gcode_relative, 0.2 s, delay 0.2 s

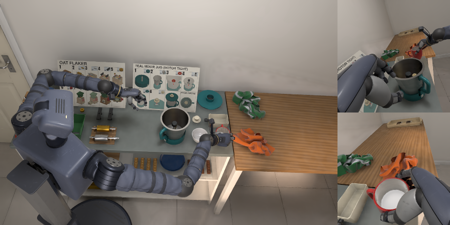R 719 -496 118, 64 27 -72, 40 -92 2, 77, tips 15 3 125, 20 94 125, 3 96 125, -13 92 121, -27 91 108. L 535 -59 272, 2 -53 -85, -74 56 -37, 20, tips 15 -22 124, 15 -72 125, 6 -43 74, -10 -40 66, -21 -39 60. Base. Camera -274 -640 1460, 56 28 -78, 50 -86 5

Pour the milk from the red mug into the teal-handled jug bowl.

T1 G91 G1 X-6.9 Y19.6 Z29.7 A-3.1 B-0.2 C6.6 S62.2
